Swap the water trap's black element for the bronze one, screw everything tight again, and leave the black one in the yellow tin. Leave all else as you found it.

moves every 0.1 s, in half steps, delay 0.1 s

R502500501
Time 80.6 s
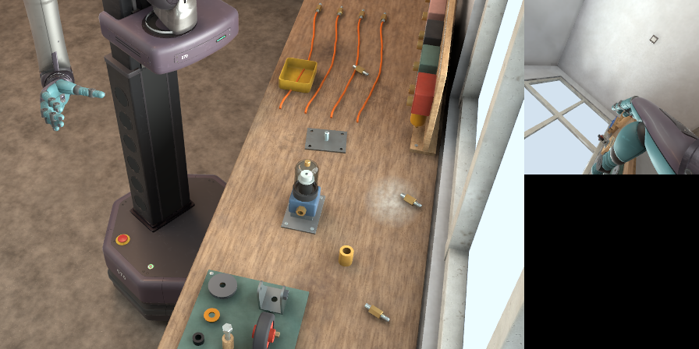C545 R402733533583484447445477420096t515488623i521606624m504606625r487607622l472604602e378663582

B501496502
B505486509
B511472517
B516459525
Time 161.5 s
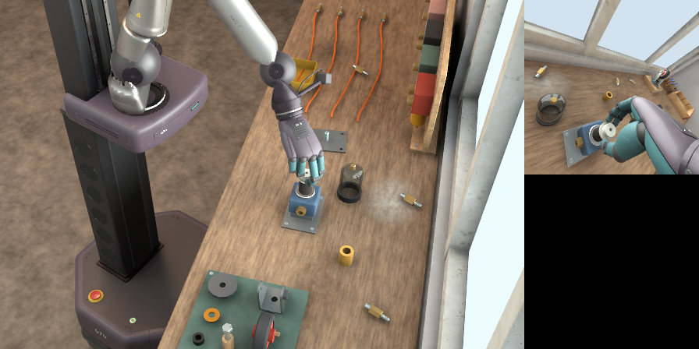C545 R525762513500600501536501407032t515523624i524570625m506571625r490540565l478539560e459654579

R500498500500640500500
R498500500500646500500
R499502502502648500500
R499502502502650500500e610582477
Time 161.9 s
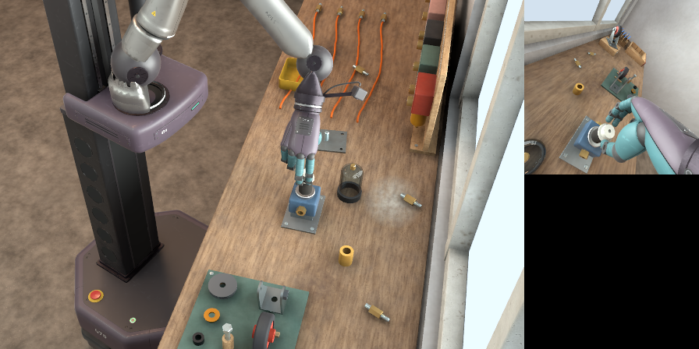C545 R525762513501600500468500405032t515523624i524570625m506571625r490540565l478539560e472662585

R499502502504650499500
R498502500504648499500
R498504500504628501500
R498504500504598501500
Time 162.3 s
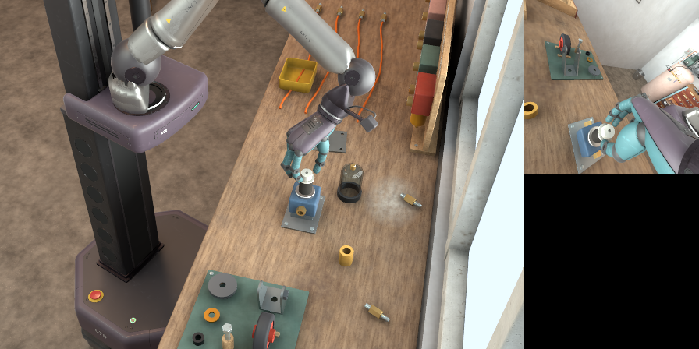C545 R526762513501600498403500474032t515523624i524570625m506571625r490540565l478539560e492678578

R496502501504560499500
R496500501504530499500
hold
hold
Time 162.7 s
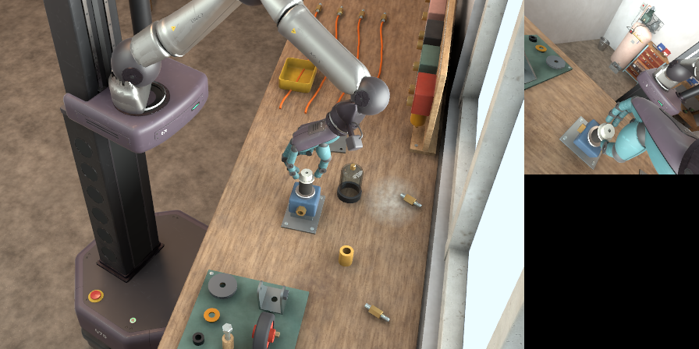C545 R526762513500600499400500509032t515523624i524570625m506571625r490540565l478539560e495681573

hold
R498500499500496498500t500503500i500498500m500498500
R498500499500490498500t500505500i500490500m500490500
R498498499500478500500t500505500i500495500
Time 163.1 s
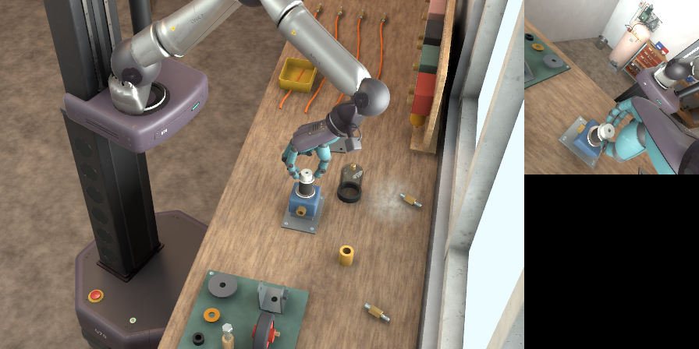C545 R526762513500600500400500509030t515525624i524569625m506570625r490540565l478539560e495682573

R498498500500460500500t500505500i500495500m500495500
R498500500500424500500t500504500i499500500m500501499
R498500499500388498500t500505499i499496499m500496498
R498498500500362500500t502517494i498490497m500489496r500500498l500500498
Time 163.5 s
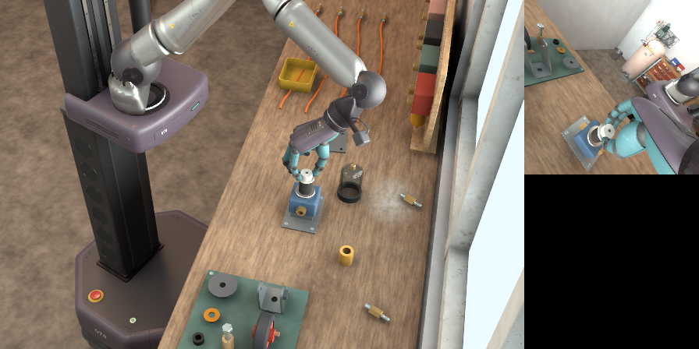C545 R525762513501600500404501471021t515529625i524565626m506566625r490540565l478539560e490676579

R498498500500352500500t503529488i498483494m500482493r500500497l501500497
R498498500498350500500t504533485i498482493m499480491
R500498500498350500500t504532486m499479491r500500497l501501497
R499498502500350498500i497483494r500500497
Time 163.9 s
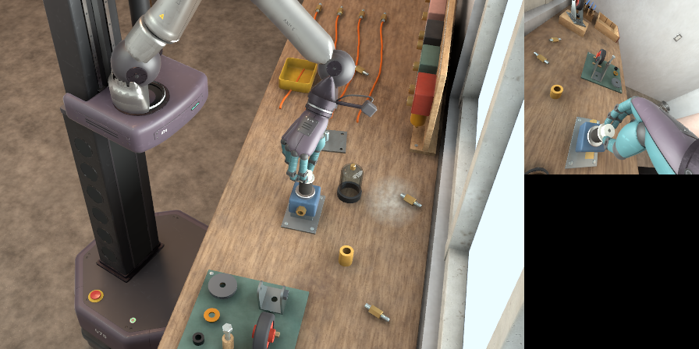C545 R525762513500600501450501413018t514531624i525563625m505565626r491540563l479539557e479666585

R499498502500354498500m500481491l500500498
R499498504500368498500t506529488i497485495m500481492r499500497l500500498
R499500504500382500500t506527489i497486495m500482492l500500498
R499500504500402500500t505524491m500483493r500501497l500501498
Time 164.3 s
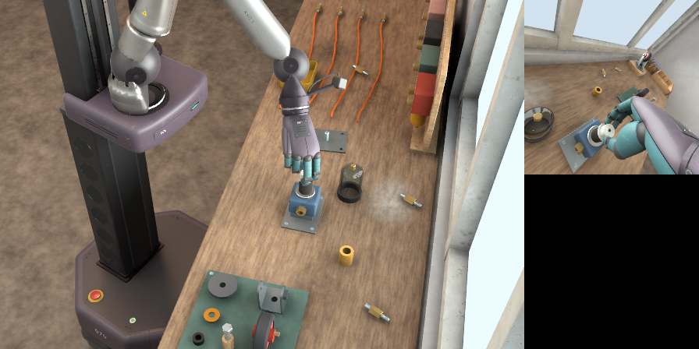C545 R525762513499600500530500405018t514531624i525563625m506565626r490540559l479540554e461655581

R499500504501420498500t505522492i497487496m499485494r500501498l500501498
R497500505501436498500t505521492i497488496
R497500505502444500500t505520493i498489496r500501499e457492434
R497500503500448500500t505519494l500501499
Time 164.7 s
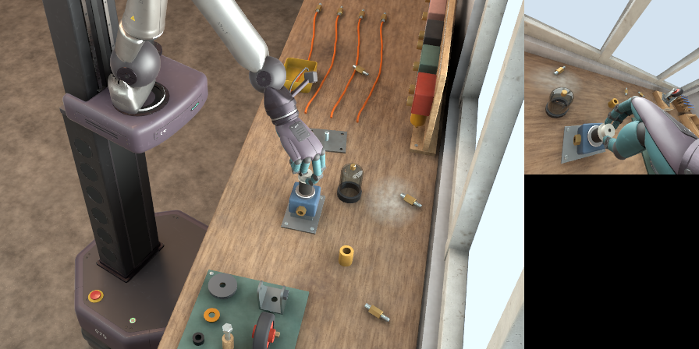C545 R525762513500600500574500432018t514531624i524564626m505565626r490541557l478541552e449651566

R497500503502450500500t505520493i498487496r500501499e463500433
R497500503502452500500t505521492m501485493r499501499
R497500505502450501500t504522492i498486495r499501499
R497500505502444501500t504523491i498485495m501484493e459514417
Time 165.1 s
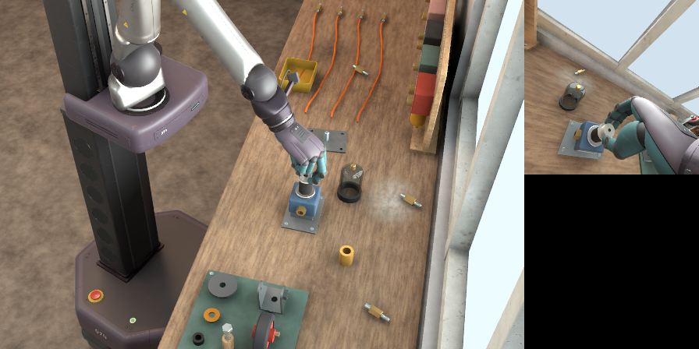C545 R525762513500600499588500453018t515531624i524564626m505565626r490542556l478542551e444651558

R497500505504436501500t504524491
R497500505504420501500m499483492e461530400
R497500505504400501500
R497500505504378501500
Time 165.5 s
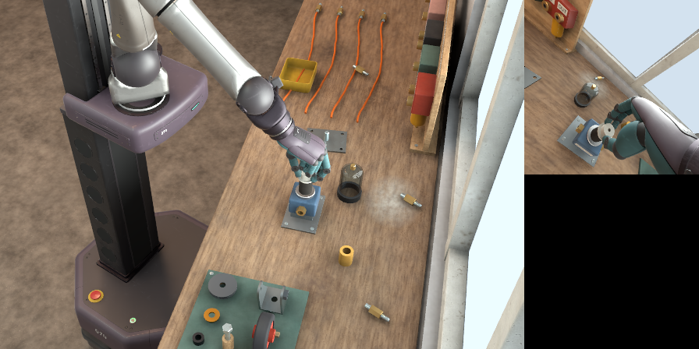C545 R525762513499600498600501491018t515531624i524564625m505565626r490543556l478542551e436654544

R497500503504364501500
R497500503504356501500
R497500503504352501500
R497500503502352501500
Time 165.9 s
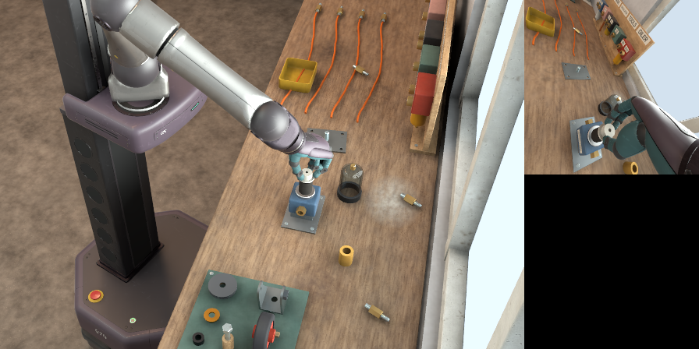C545 R526762513500600498576501565018t514531624i524563625m504565626r490543556l478542551e434665523

R496500501502352501500
R496498501500352502500
R496496501500352502500t506523492m501484493
R496492501499368502500
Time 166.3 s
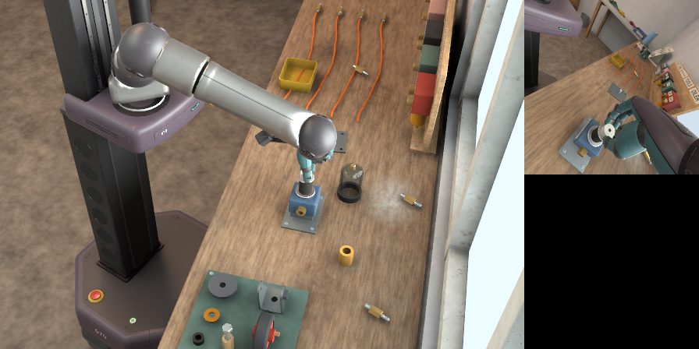C545 R526762513501600499487501599018t514531624i524563625m505564626r490543556l478542551e451684509

R496490501501398504500
R496492501501434504500t506522492i497487495
R496496499500466502500t505519494i497488496m500487494
Rt503514496i498491497m500490495
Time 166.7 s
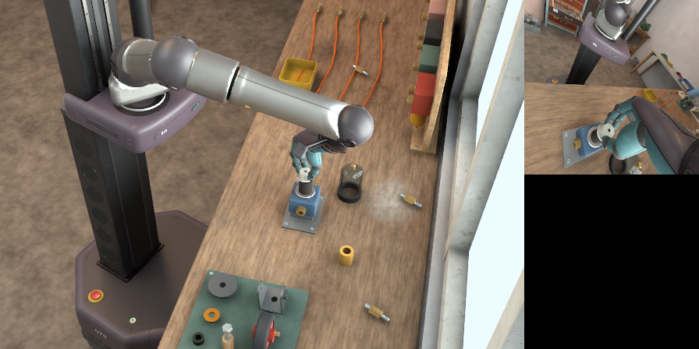C545 R525761513500600500442500581018t516531624i524563625m506563626r490543556l478542551e461688510

R498498500
hold
Rt501511497i498491498m500497499
R498486500500508500500t501517495i498489497m500496499
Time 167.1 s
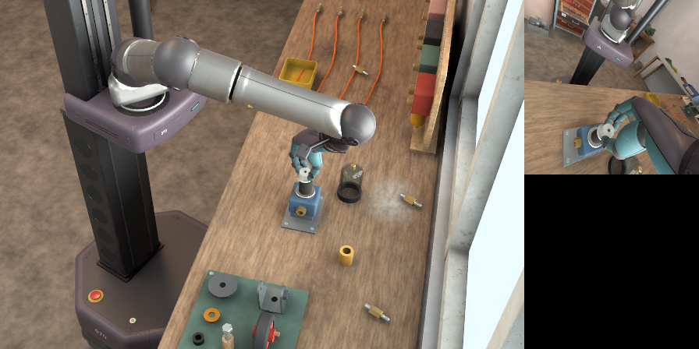C545 R525761513500600500441500581017t517530624i524564625m506560624r490543556l478542551e461688510

R498464500500518500500
R489454490500544500500t502518494i498487496m500494498
R476460469500576500500t502517495i498488496
R460478444500604500500t502516495m500494498
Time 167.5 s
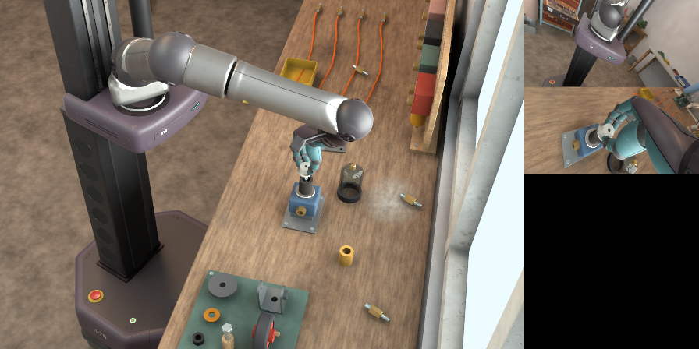C545 R525756512500600500453500589016t516531624i523564626m506560625r490543556l478542551e459686510

R447492425500618500500
R440502414500622500500
R439506410500622498500t502518494i499488496
R441518411500622498500t502519494i499487496m500493497
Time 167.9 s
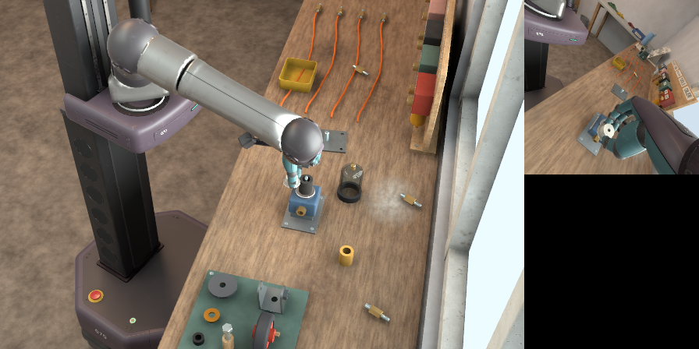C545 R515755498499600500529501596016t516531624i523564626m506560625r490543556l478542551e437677510

R442534415500620498500t502520494i498486496
R449560426500610498500
R460590444500590500500t502519494i498487496
R475612467500566500500t502517495i498488496m500494498
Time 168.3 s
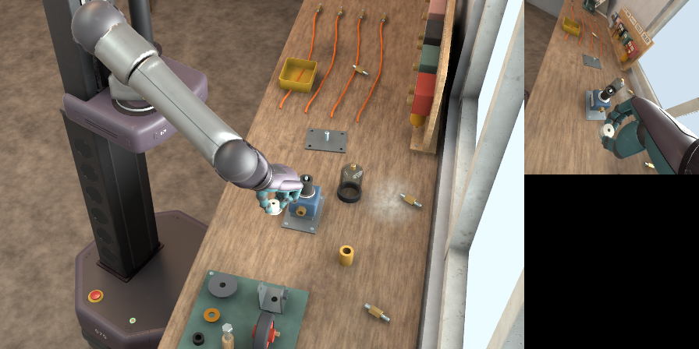C545 R507761485499600500578500563016t515531624i524563626m506560625r490543556l478542551e426672514

R488626486500546500500t502516495i498489496m500495498
R496616499498530499500t502514496i498490497
R499598502498520499500t502513496i498491497m500496498
R499570504
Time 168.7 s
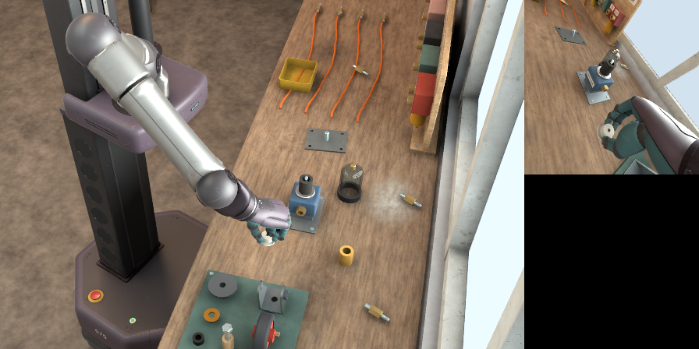C545 R505782482499600501592500539016t515530624i524563626m506560625r490543556l478542551e424676510

R499550502
R499532502t502510498i499492498m500498500
Rt502511497m499497499
Rt502512497i499491497
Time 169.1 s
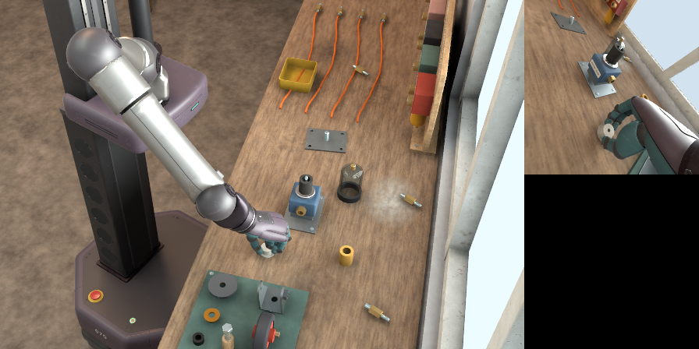C545 R505790482500600500593500536017t515529625i524563626m506560625r490543556l478542551e424681506

hold
Rt502514496i498491497m500497499
Rt502516495i498490497m500496499
Rt501508498i499495499m500498500
R500498502t500499500i501500500m499500500
Rt500498500i500502500m500502500
R500496502t500496500i500504500m500505500
R498480500t500490500i500511500m500513500r500499502l500499501
R498450500500502500500t500487500i499514500m501519500r501497503l501498505
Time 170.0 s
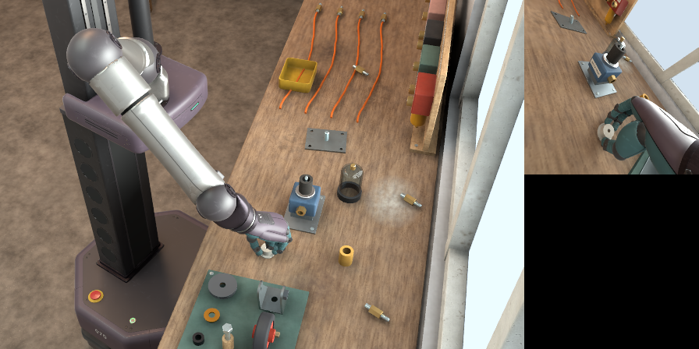C545 R505790482500600500593500536023t515526625i525566626m505563625r490543556l478542551e424681506

R499416502t500490500m501514501r500498506l500499503
R499388502m501506501r500499504l501498506
R499376504502502500500t500499500i500501500m500501500r500500503
R502372508504508499500r500500502
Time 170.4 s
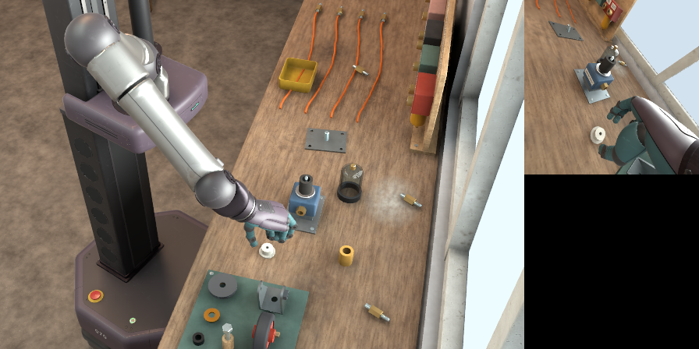C545 R505779482500600500594500535049t515515625i524579626m506579626r490540561l478540555e423675511

R505388513508516498500r500500502l500500502
R509410520514526497500r500500502
R512438526517534496500r500500502
R513458528519540493500r500500502
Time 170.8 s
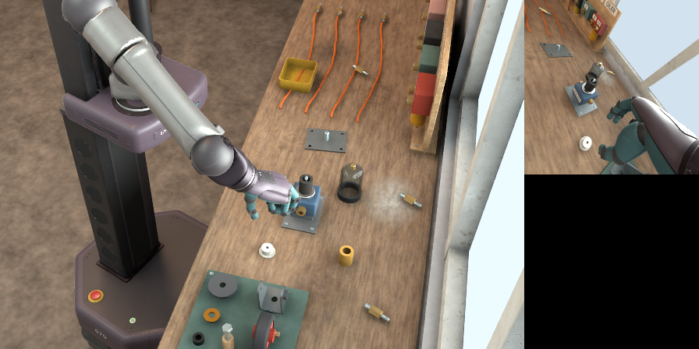C545 R506759484501600504596498528048t515515625i524578626m506579625r490540564l478539559e422666522

R514474532523546492500r500500502
R516482539527554491500
R522490546533566490500
R526498555538576489500
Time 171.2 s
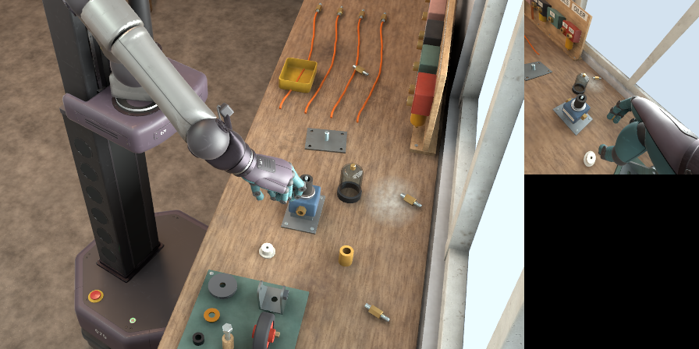C545 R509753491509598517600492496048t515515625i524578626m506579625r490540566l478539559e420660530

R527506559540584486500
R525510562542588486500
R528516563540584486500
R527528561538580489500
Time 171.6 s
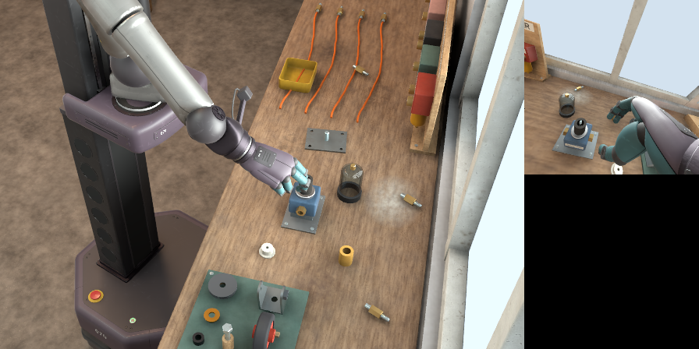C545 R515754500526592530588490453048t515515625i524578626m506579625r490540566l478539559e419657536

R528542557535568491500
R525556545525548494500e443586376
R525560533514528497500e450612354
R522556521
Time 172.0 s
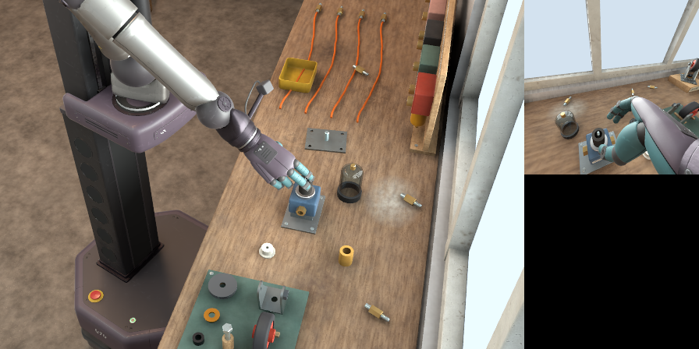C545 R521760510544583534561500421048t515515625i524578626m506579625r490540566l478539559e413662529

R518544516
R511528510
hold
hold
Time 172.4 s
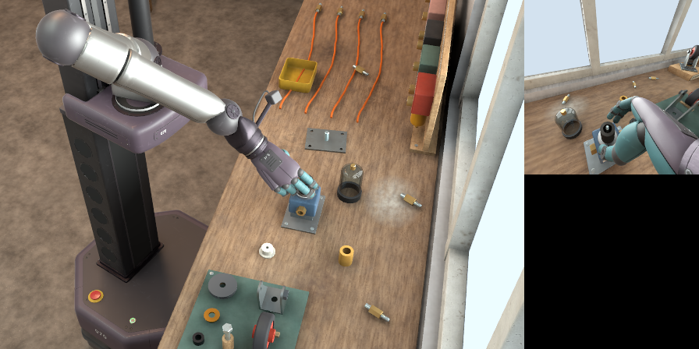C545 R524768513547582533556501417048t515515625i524578626m506579625r490540566l478539559e410677511

hold
Rt500504500i500495500m500497500
Rt500512500i500487500m500488500
Rt500512500i500487500
Rt500512500i500493500m500488500
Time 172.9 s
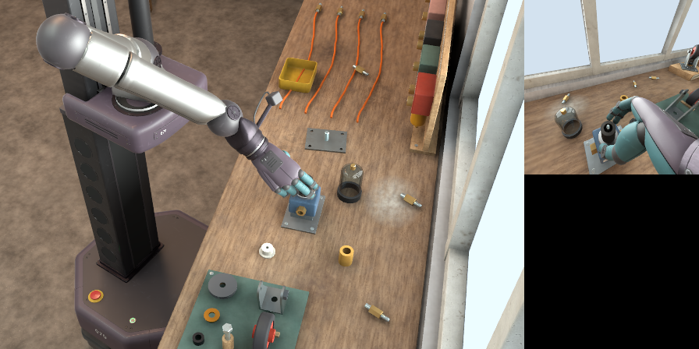C545 R524769513547582533557501418034t515522625i524570626m506572625r490540566l478539559e410678511

Rt500504500i500498499m500495500
Rt500500499i500497499m500498500
Rt501510497i499491498m500496498r500500499
Rt502523492i498485496m500490495r500500497l501500497
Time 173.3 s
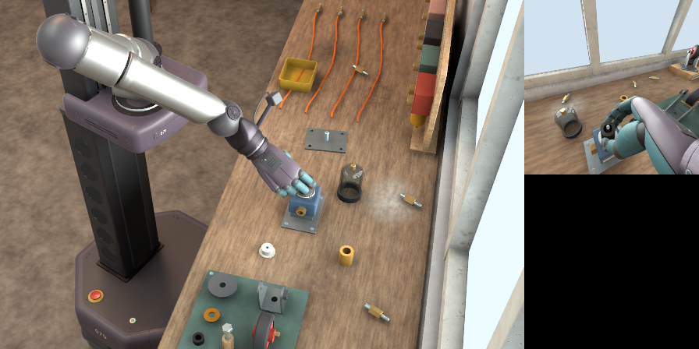C545 R524769513547582533557501417025t515527625i524567626m506566626r490540566l478539559e410678511

R499496502t504534486i497481494m499485493
R499474502r500500497
R499444502i497481493m499484493r500500497l501501498
R499426504t506530488m500485494l501501498e517404605
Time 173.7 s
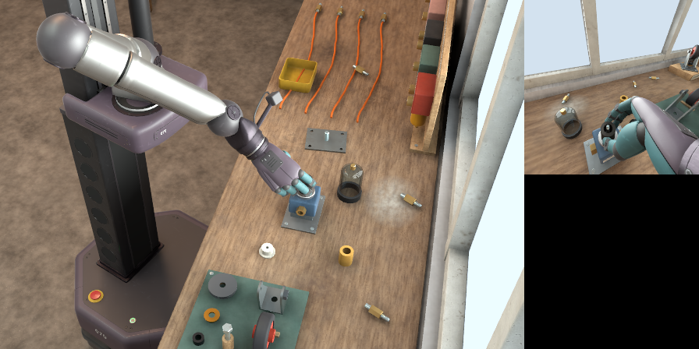C545 R524767513547582533557501417020t513530623i524565626m505565625r490540563l479539556e411673515

R498426507500498500500t506528489i497482494m500487494r500500497l500501498e531398626
R500436508t505526491i497483495m500488495r500500497l500500498e560398652
R500436508500496498500t504524491i497485495m500490495l500500498e578406675
R502438524500490498500t504522492m500491496r500501498l500501498
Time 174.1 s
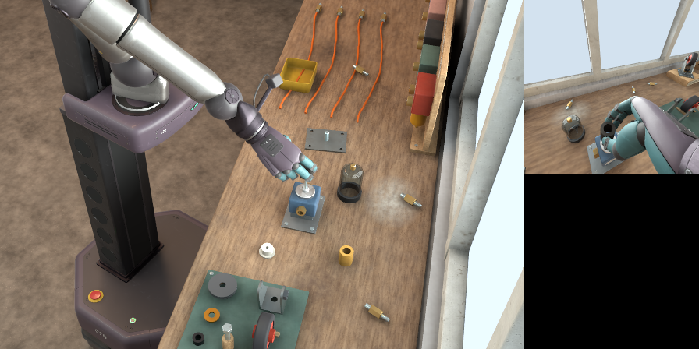C545 R524756513546582533557501418020t514530624i525565626m505564625r490540560l479540554e416660532

R499450562500478498500t504520494i497486496r500501498l500501498
R498472599500464500500i497487496m500492497
R497492624500454500500t503519494r500501499l500501499
R498504634500450500500m501493497
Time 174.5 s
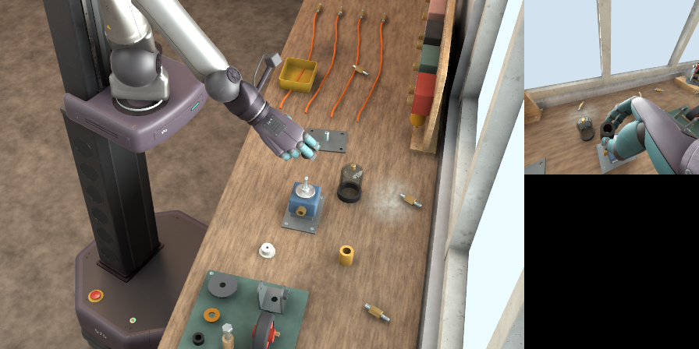C545 R524748525542582539568500427021t515529624i524565626m505564624r490541557l478541552e425649558

R498508636500450500500r499501499
R499510638500450500500
R498510636502450500500
R500510636502450500500r500502499
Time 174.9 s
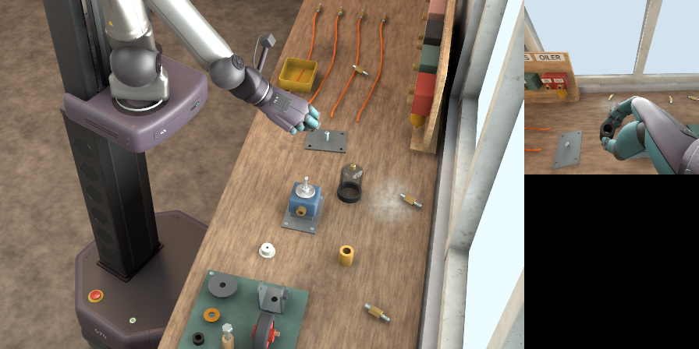C545 R524749545530582548585500447021t515529624i524565626m506564624r490542556l478542551e425649561

R500510636502450500500
R501510638500450500500
R499510638500450500500
R499510638500450500500
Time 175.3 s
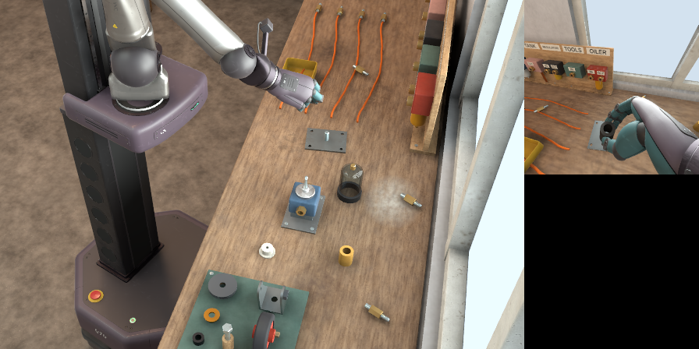C545 R524751572513582556597500477021t515529624i524565626m506564624r490543556l478542551e428650556

R501510638500450500500
R501508638502450500500
R501508638502450500500
R501508638500450500500
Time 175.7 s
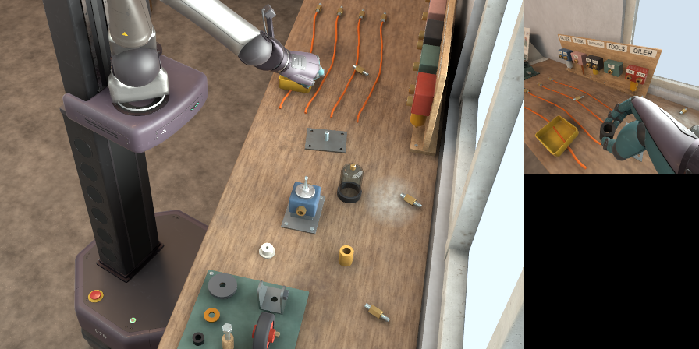C545 R524753596496582557600500507021t515529624i524565626m506564624r490543556l478542551e438653547

R499508640500450500500
R499510640500450500500
R499514640502450500500
R499526632502454500500
